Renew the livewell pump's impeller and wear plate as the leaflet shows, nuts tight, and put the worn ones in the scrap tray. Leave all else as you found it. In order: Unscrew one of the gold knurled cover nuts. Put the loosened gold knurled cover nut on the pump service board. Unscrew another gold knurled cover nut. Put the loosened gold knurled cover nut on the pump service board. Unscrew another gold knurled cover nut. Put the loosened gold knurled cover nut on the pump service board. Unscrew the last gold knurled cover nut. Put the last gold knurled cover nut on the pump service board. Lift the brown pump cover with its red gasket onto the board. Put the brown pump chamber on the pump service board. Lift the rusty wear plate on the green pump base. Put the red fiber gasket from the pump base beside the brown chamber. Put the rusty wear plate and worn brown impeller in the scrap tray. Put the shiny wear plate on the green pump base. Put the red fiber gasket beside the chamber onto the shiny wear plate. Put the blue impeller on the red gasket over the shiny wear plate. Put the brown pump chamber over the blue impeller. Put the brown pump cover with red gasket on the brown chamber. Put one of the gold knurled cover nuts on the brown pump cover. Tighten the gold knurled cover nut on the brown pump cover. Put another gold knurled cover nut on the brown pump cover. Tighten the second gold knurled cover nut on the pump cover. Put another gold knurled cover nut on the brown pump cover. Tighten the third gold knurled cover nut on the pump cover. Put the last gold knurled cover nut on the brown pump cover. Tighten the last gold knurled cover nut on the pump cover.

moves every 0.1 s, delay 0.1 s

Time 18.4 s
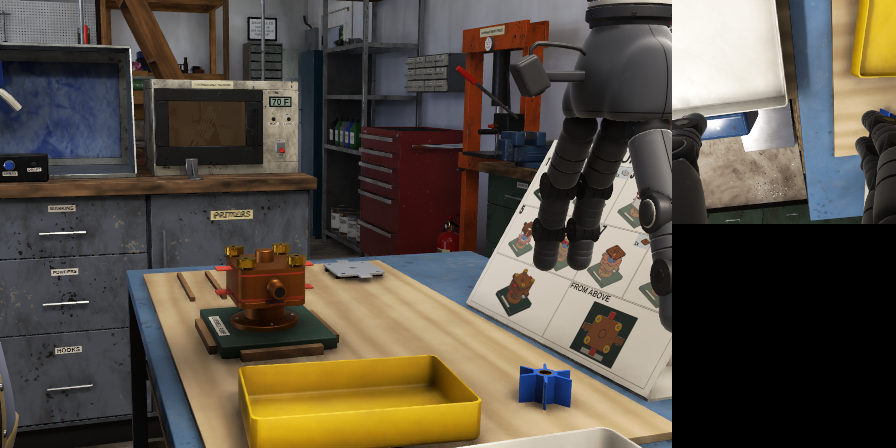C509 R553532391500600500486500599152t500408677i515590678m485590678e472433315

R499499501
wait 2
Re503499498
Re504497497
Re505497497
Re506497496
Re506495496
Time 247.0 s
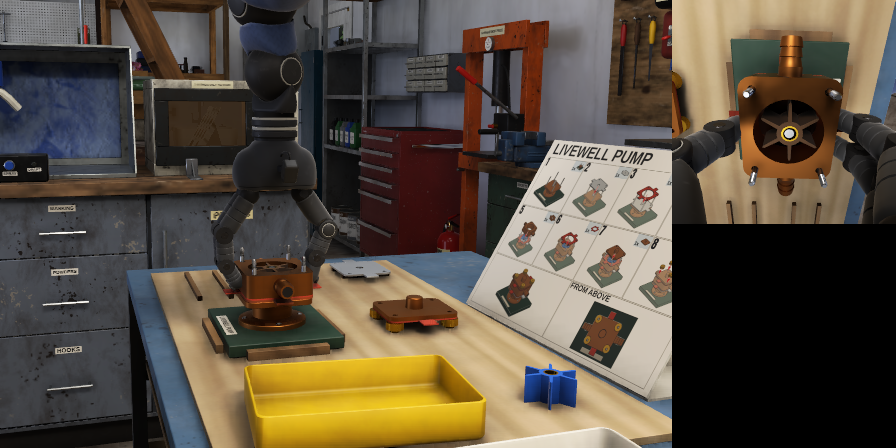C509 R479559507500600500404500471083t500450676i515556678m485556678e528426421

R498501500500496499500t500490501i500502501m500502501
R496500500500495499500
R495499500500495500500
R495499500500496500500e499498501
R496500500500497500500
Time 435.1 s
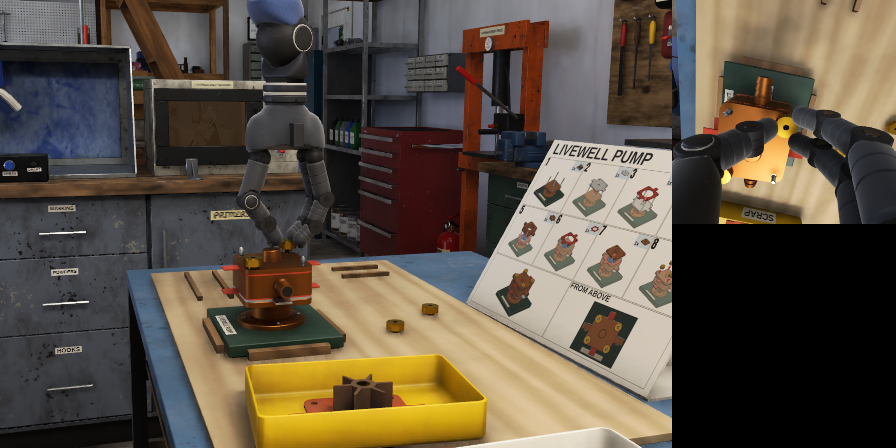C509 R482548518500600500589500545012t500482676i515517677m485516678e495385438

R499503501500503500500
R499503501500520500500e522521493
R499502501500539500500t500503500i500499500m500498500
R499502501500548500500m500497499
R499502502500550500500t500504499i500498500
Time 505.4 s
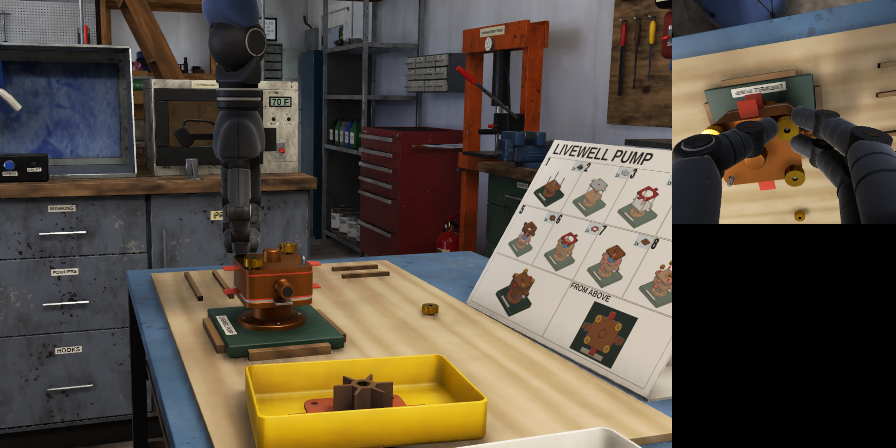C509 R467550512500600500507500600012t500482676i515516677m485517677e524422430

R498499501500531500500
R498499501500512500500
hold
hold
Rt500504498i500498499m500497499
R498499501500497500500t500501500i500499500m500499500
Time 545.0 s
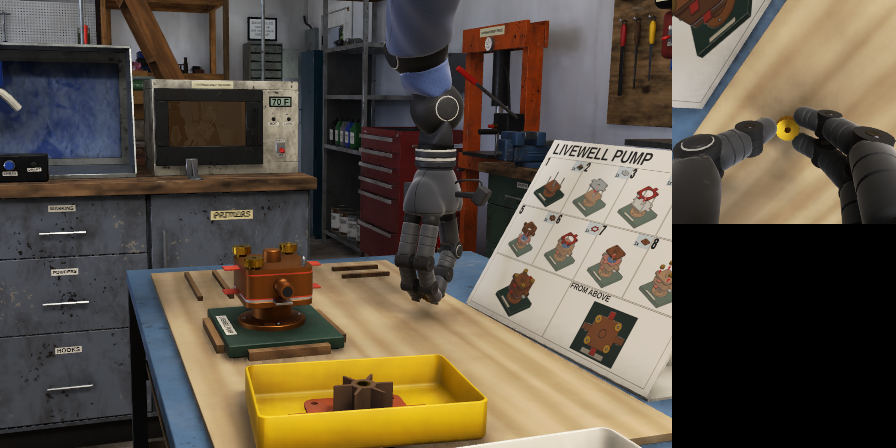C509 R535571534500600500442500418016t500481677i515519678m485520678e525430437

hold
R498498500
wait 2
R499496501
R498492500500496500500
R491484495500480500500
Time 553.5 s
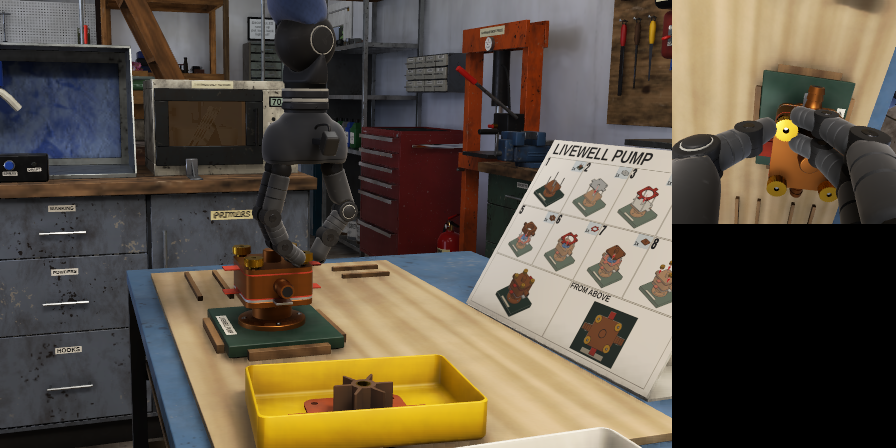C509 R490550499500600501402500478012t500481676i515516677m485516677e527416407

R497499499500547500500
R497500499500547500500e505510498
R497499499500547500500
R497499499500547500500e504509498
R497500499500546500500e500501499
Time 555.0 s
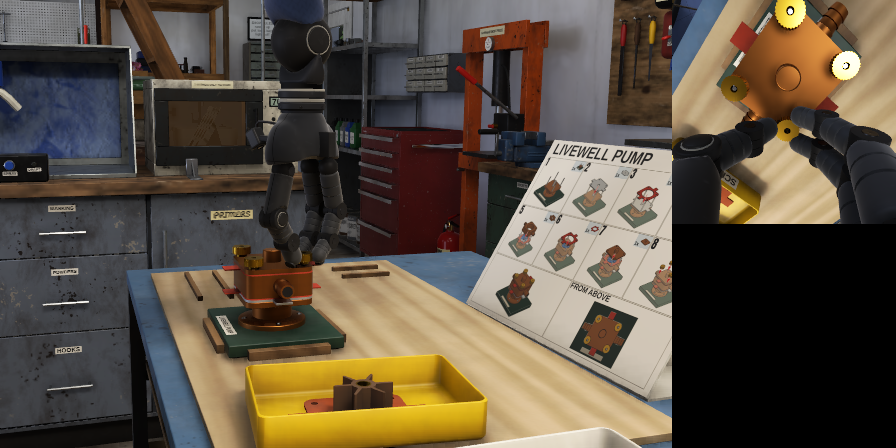C509 R489550498500600500559500580012t500482676i515516677m485517678e531426406

hold
Rt500504499i500498499m500497499
R498499501500496500500t500501500i500499500m500499500
R499499500500480500500t500499500i500501500m500501500e498496499
R499499500500462500500t500498500i500502500m500503500
R499499500500453500500t500496500i500504500m500504500e497493499
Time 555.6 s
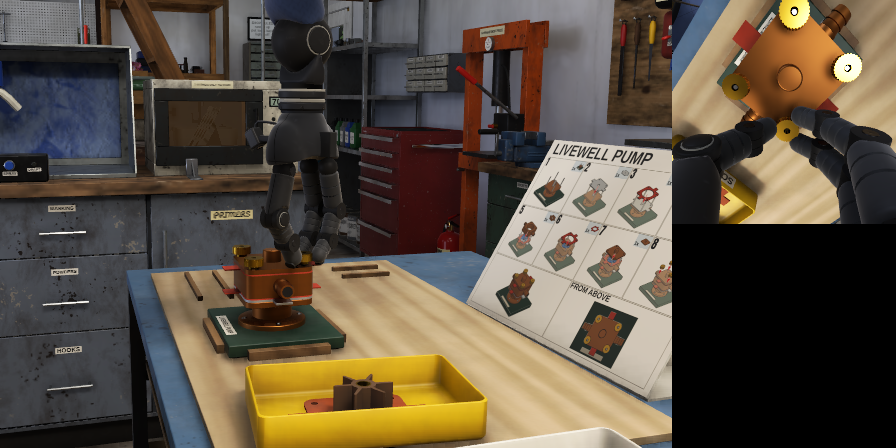C509 R489550498500600500542500591014t500481676i515518678m485518678e531424406

R499499500500452500500t500495500i500505500m500505500
R499499500500452500500t500495500i500505500m500505500
R500499501500452500500e497493500
R500499501500453499500i500502500
R498499500500452499500
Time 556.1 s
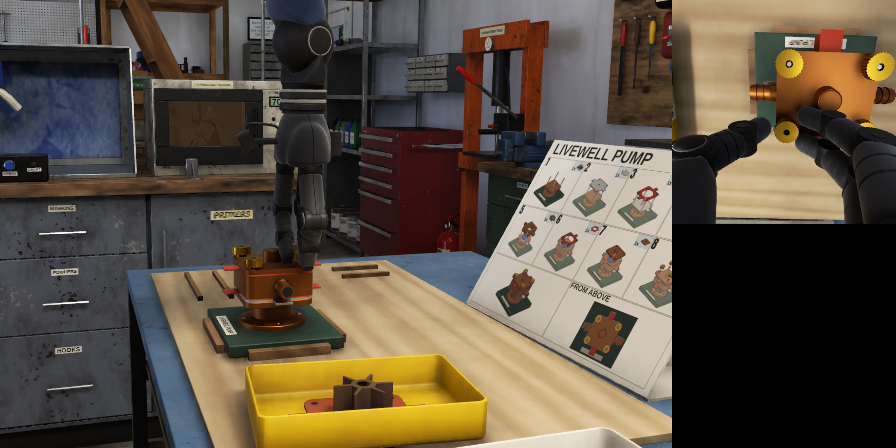C509 R490550498500600500454500589026t500475676i515523677m485524678e528420407

R498499500500452500500e496493501
R499498501500452500500
R499498501500452500500
R499500501499453500500e497494502
R500499501499453499500
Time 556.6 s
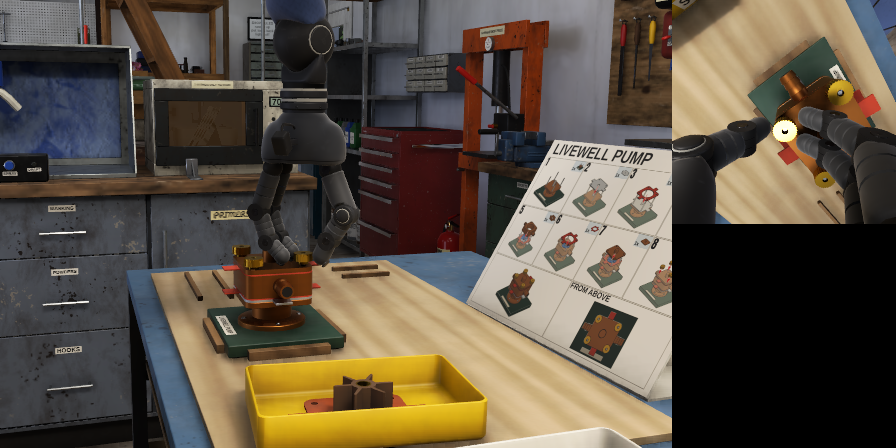C509 R490550498499600500402499518026t500474676i515524678m485523677e526415408

R499499501500452499500e496492502
R498499501500452500500m500501501
R498499502500453500500e496492502
R499499502500452500500
R499498501500452500500e495492502
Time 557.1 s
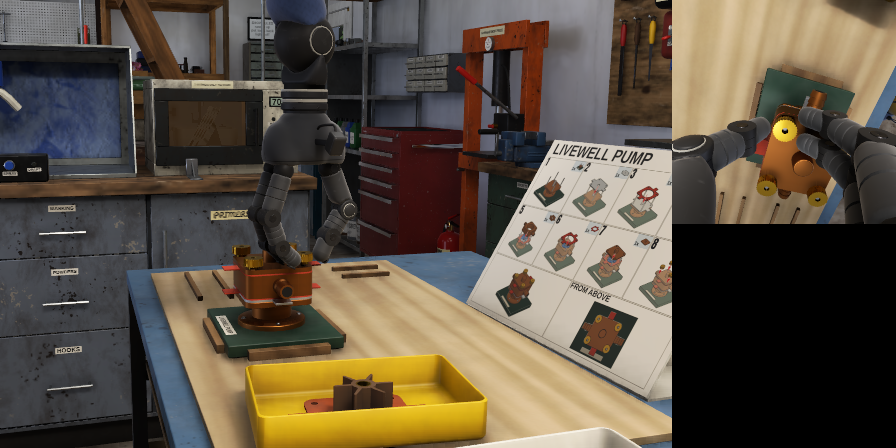C509 R490550499500600500425500434027t500474676i515524678m485525678e523410410

R498498501500453500500
R497499501500453499500
R497499501500453500500e495492503
R498499501500452500500
R498498500500452500500e494492502
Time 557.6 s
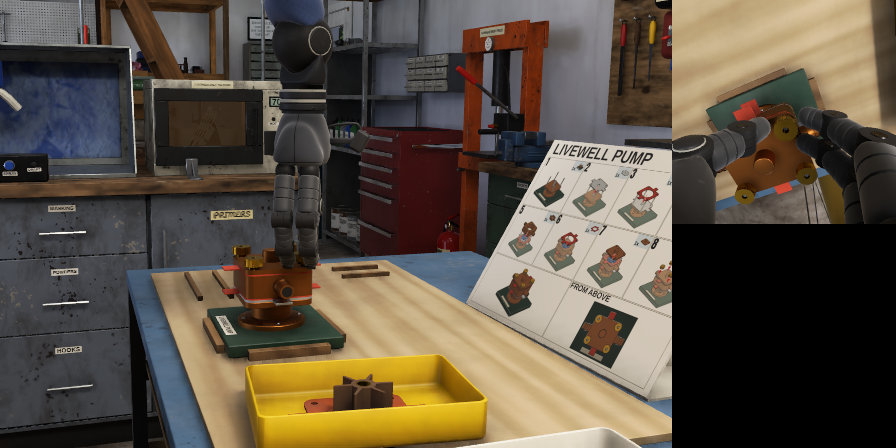C509 R489550499500600500505500400027t500474676i515524678m485524678e520405412

R498499500500453500500
R498498500500453500500e495492501
R498499500500452500500
R498499500500452500500e494492503
R498499500500453500500
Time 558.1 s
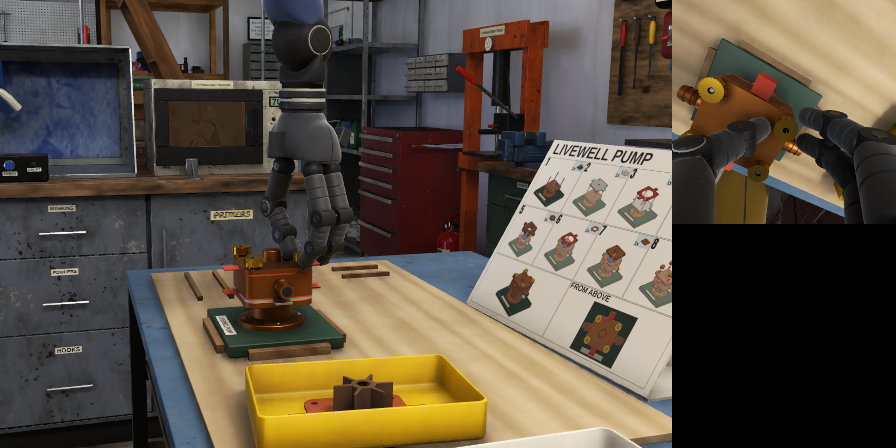C509 R489550499500600500582500443027t500475676i515524678m485524678e516400413

R498498500500453500500
R498499500500453500500e494492503
R498499499500452500500
R499498499500453499500
R499498500500469500500
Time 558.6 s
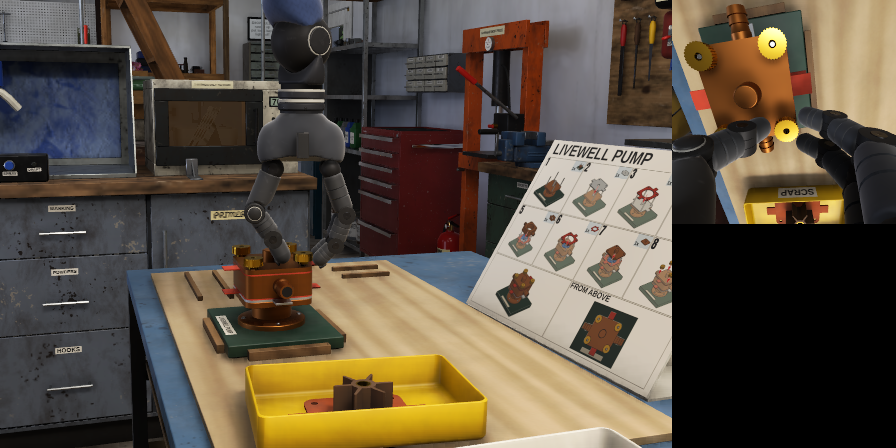C509 R488550498500600500596500529027t500475676i515524678m485524678e512395415

R499499500500488500500
hold
hold
Rt500501501i500499501m500497500
Rt500504501i500496501m500494500
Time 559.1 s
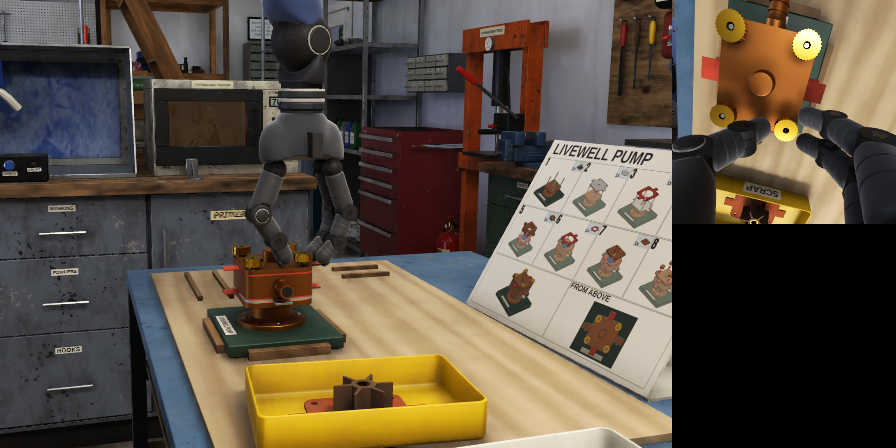C509 R489550498500600500589500547027t500475676i515524678m485524678e512395415

hold
Rt500506500i500494500m500494500
Rt500502499i500498499m500499499
R498499501500503500500t500505499i500496499m500497499
R498499501500519500500t500506497i500495498m500495498e515519493
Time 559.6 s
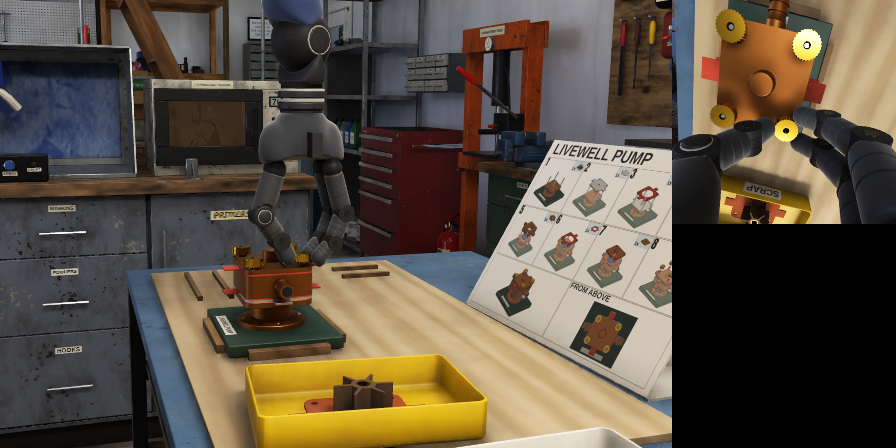C509 R488550498500600500589500545016t500480677i515518678m485518678e512395415

R499499501500538500500t500504499i500497499m500497499
R500499501500547500500m500496499
R499499501500548500500t500504499m500496499
R498499502500548500500t500506498i500498500
R499499501500548500500i500497499m500496499e506510498
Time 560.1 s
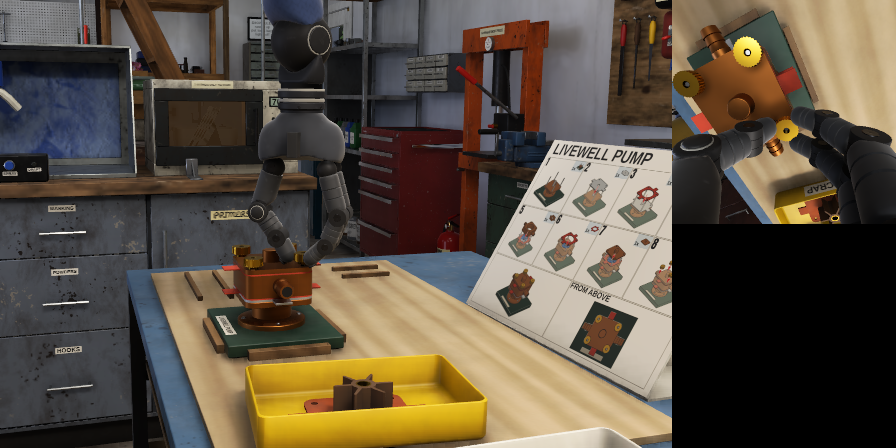C509 R488550499499600500594501465013t500482676i515516677m485517678e520404411

R500499501500547500500t500506498i500496499m500495499
R500499501500548500500m500494498
R500499500500548500500t500507497i500495498e506511497
R500499500500547499500
R499499500500548499500
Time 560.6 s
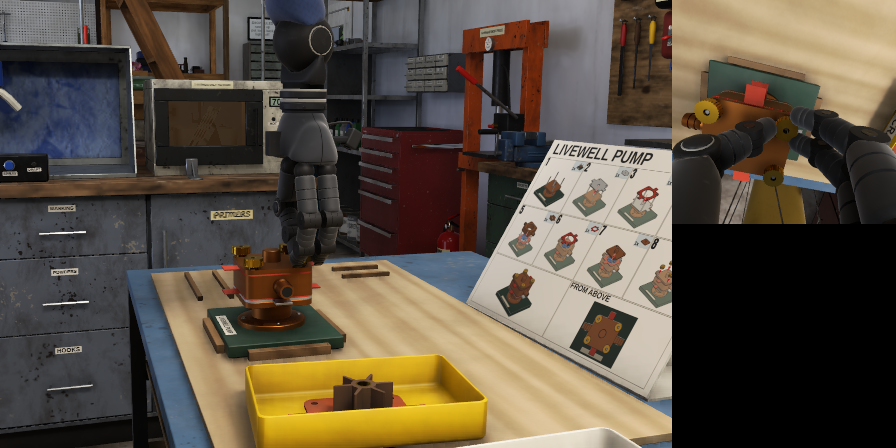C509 R489550499500600500531500405012t500481676i515515677m485516678e522409410

R499499500500548500500e507511496
R499499500500548500500
R499499499500548500500e506510496
R499499499500548500500
R499499499500548500500i500497499e505510496
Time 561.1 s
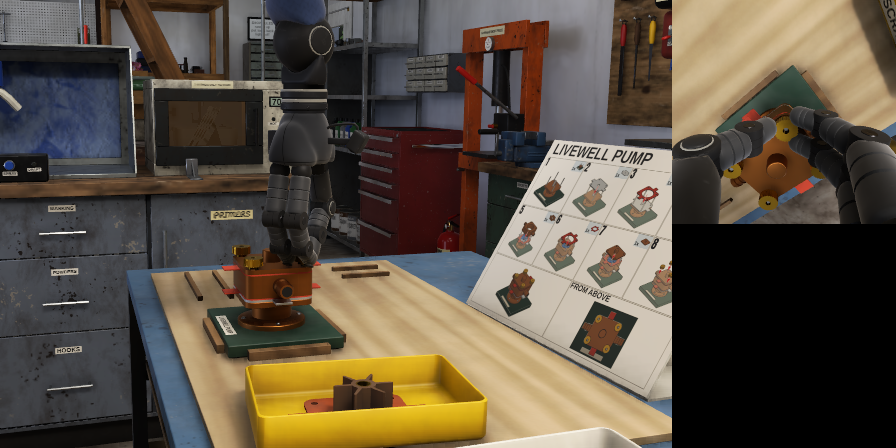C509 R490550499500600500444500417012t500481676i515515677m485516678e526414408

R499499499500548500500
R498499499500548500500e505510497
R498499499500548500500
R498499499500547500500e505510497
R498499499500547500500
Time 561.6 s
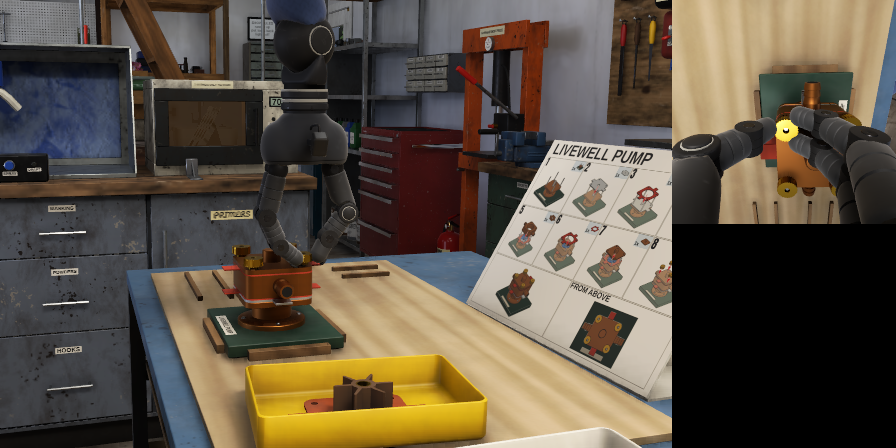C509 R490550498500600500400500493012t500481676i515515677m485516678e528419407

R497499499500546500500e505509497
R497499499500544500500e501502499
R497499500500545500500e500499500
R497499500500547500500
R497499500500547500500e504508497
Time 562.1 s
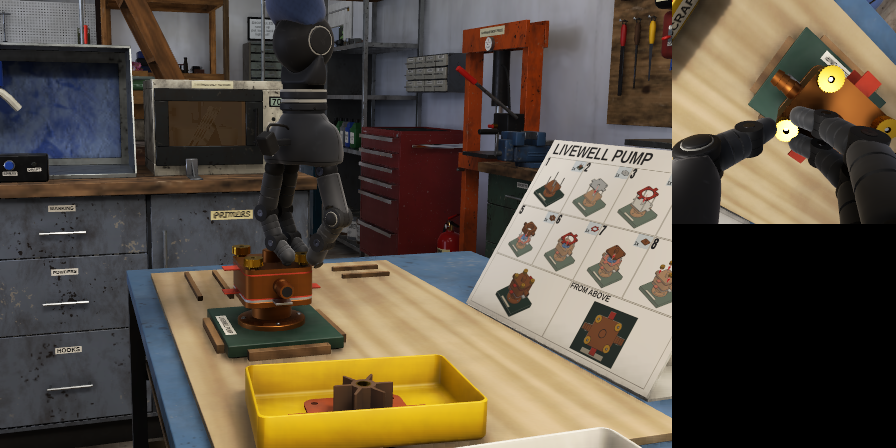C509 R489550498500600500431500572012t500481676i515515677m485516678e529420406

R497499500500547500500
R497499500500548500500e504509498
R497499501500548500500
R497499501500548500500e504509498
R497499501500547500500
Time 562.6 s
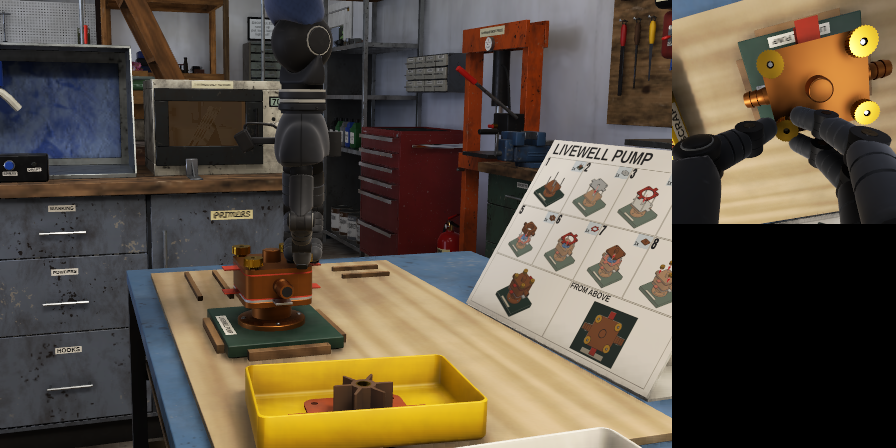C509 R489550498500600500514500599012t500482676i515515677m485516678e531424406

R497499501500547500500e504509498
R498499501500536500500
R498499501500516500500
hold
Rt500505499i500498500m500496499
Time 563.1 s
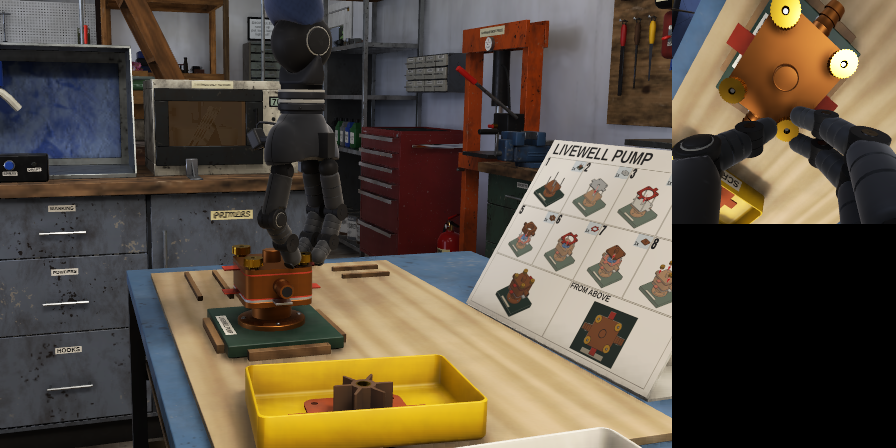C509 R489550498500600500560500580012t500482676i515516677m485517678e532427406

hold
Rt500502499i500499499m500498499
Rt500500499i500500499m500500499
R498499500500488500500t500498500i500501500m500501500
R499499500500468500500t500497500i500503500m500503500e499496498
R499498500500456500500t500496500i500504500m500504500
R499498500500453499500t500495500i500506500m500506500e498494499
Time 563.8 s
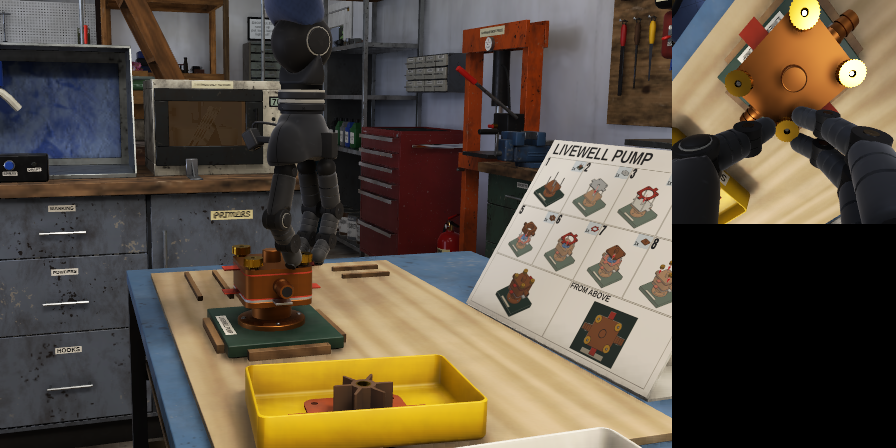C509 R489550498500600500532500595017t500479676i515518677m485519678e531425406

R499499500500452500500m500506500
R500499500500452500500m500503500e497494499
R500499500500453500500
R499499501500452500500e496492501
R498499501500452500500i500501501
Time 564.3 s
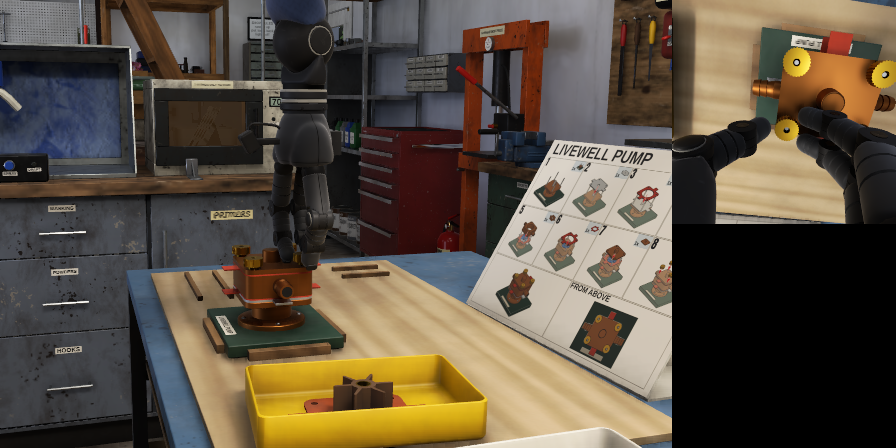C509 R490550498499600500446500584026t500475676i515523677m485525678e529420406

R498499500500452499500
R499499500500452499500e496493502
R500499501500452500500
R499499502499452500500
R499499501499453499500m500502501e496493503
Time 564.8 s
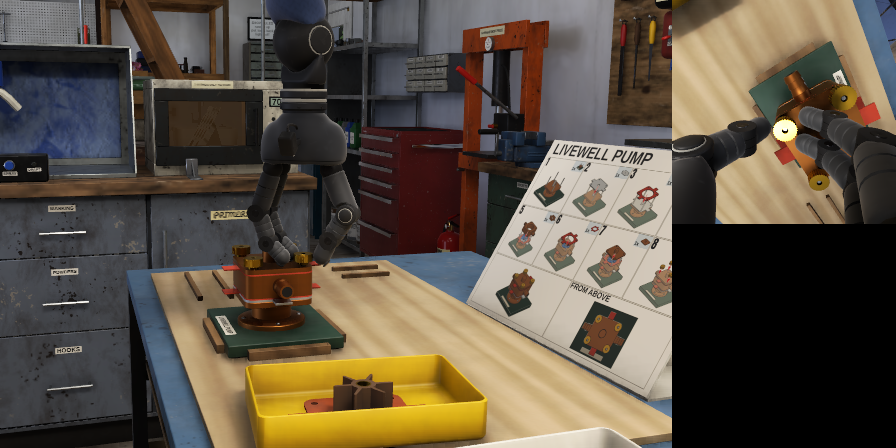C509 R490550498499600500400499509026t500475676i515524678m485523677e527417407

R498499501500452499500m500502501
R498498501500452500500e496492501
R499499501500453500500
R499499502500453500500e496492502
R498499501500452500500
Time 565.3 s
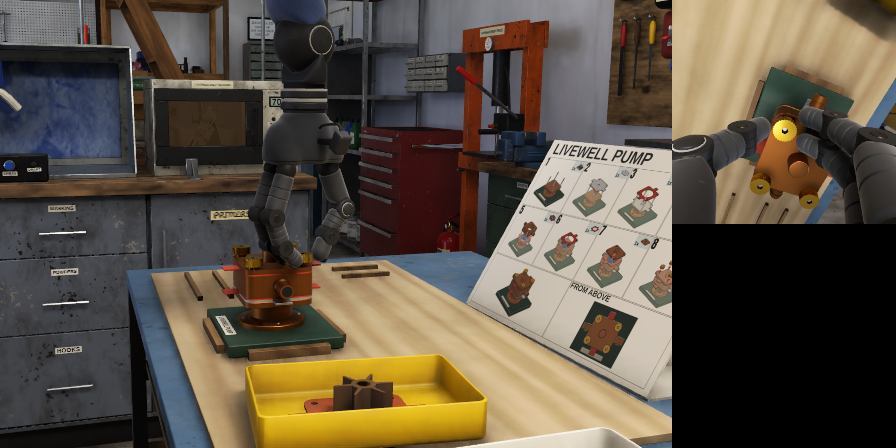C509 R489550499500600500432500427027t500475676i515524678m485524678e524412409

R498498501500452500500e495492502
R498499501500453500500
R498499501500452500500e495492503
R497499501500452500500
R497498501500453500500
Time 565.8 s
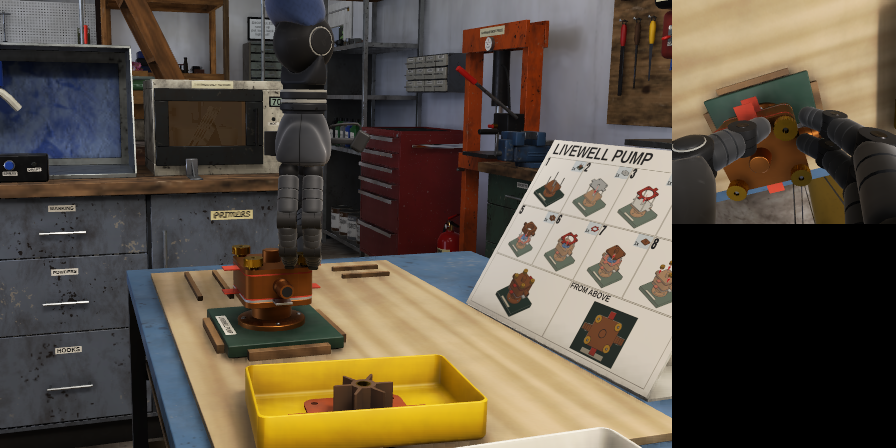C509 R489550499500600500516500401027t500475676i515524678m485524678e521406411

R498499500500453500500e495492501
R498499499500452500500
R498498500500453500500
R498498500500453500500e494492502
R498499500500452500500
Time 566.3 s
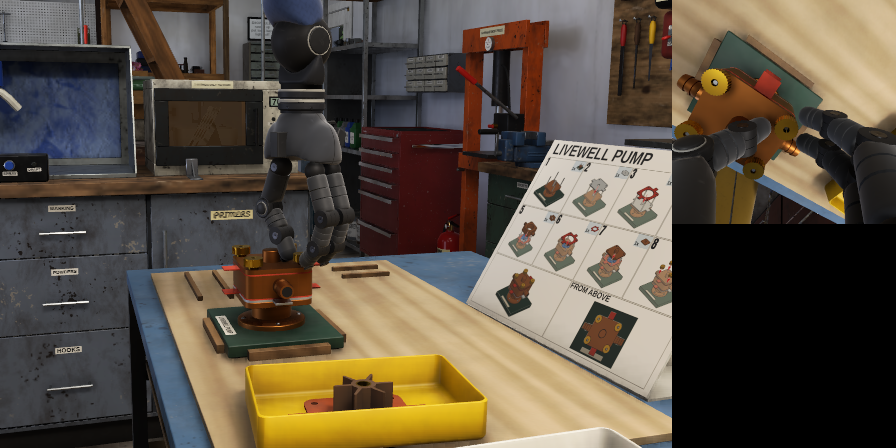C509 R489550499500600500587500451026t500476676i515524678m485524678e517401413

R498499500500452500500
R498499500500452500500e494491503
R499499499500452499500
R499498500500462500500
R499498500500481500500
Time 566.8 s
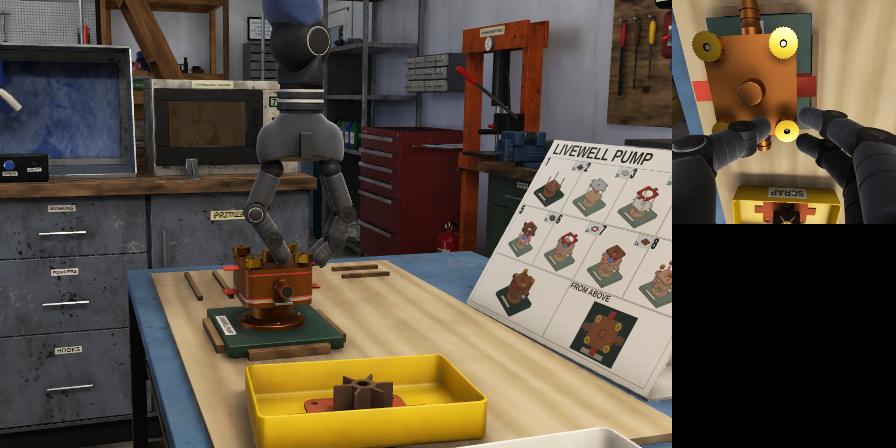C509 R488550498500600500593500537027t500475676i515524678m485524678e513397415

R499499500
hold
R498499501500500500500
hold
hold
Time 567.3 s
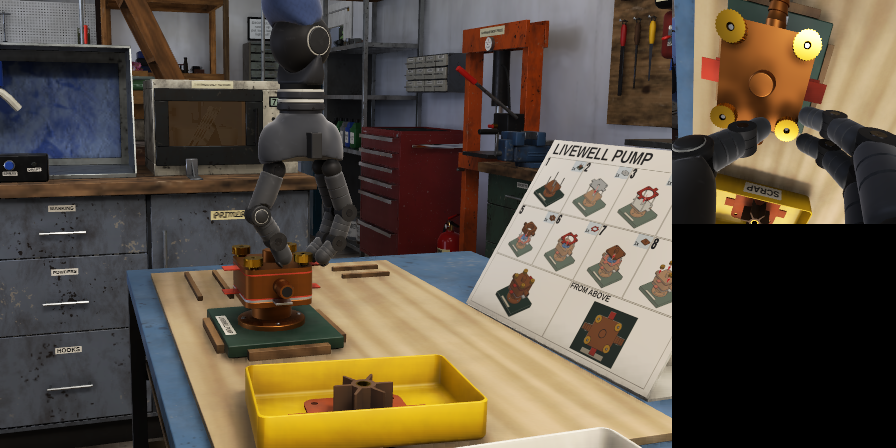C509 R488550498500600500588500547027t500475676i515524678m485524678e513396415

Rt500504500i500495500m500495500
R499499500
Ri500495500m500495500
Rt500504501i500495500m500495500
Ri500496500m500495500
